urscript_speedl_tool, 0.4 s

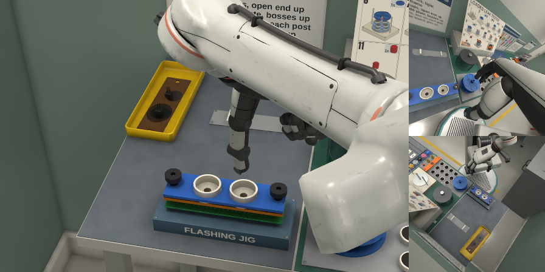R 86 645 762, 0 100 0, 83 0 56, 100, tips 21 6 177, 34 127 178, 9 127 178, -14 57 94, -30 55 84. Base. Camera 892, -2 63 77, 100 3 0

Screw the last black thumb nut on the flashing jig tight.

halt
